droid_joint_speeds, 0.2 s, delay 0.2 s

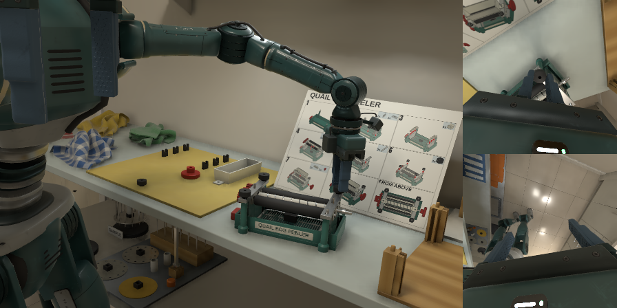R joints 12 116 13 117 -55 99 -150, 304 -372 1243, 0 0 -100, 0 -100 0, 110. L joints 91 35 -110 63 100 -72 46, 586 286 957, 2 0 -100, 35 -94 1, 24. Torso joints 476. Base. Camera 481 -707 1304, -14 95 -28, 99 16 4

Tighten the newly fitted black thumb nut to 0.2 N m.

[0.00, 0.00, 0.00, 0.00, 0.00, 0.00, 0.00, 0.00, -0.04, 0.01, 0.07, -0.01, -0.03, -0.03, -2.10, 1.00, 0.000, 0.000, 0.000, 0.00]
